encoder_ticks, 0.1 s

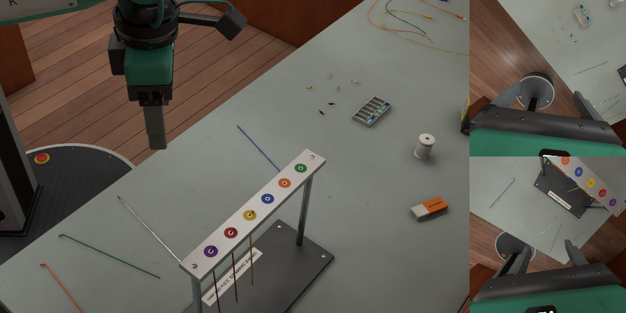R joints -1 107 8 111 109 -91 19, 443 -510 260, 0 0 -100, 7 -100 0, 70. L joints 101 4 -81 79 -81 102 -104, 571 -89 287, 0 0 -100, 0 -100 0, 110. Torso joints 620. Camera 540 -1020 718, 0 70 -72, 100 1 1
2042,3267,2141,3311,3285,1016,2261,70,3194,2096,1132,2945,1122,3209,869,110,620

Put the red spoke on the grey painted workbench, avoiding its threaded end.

1959,3281,2187,3219,3285,1028,2041,32,3194,2096,1132,2944,1122,3209,869,110,620
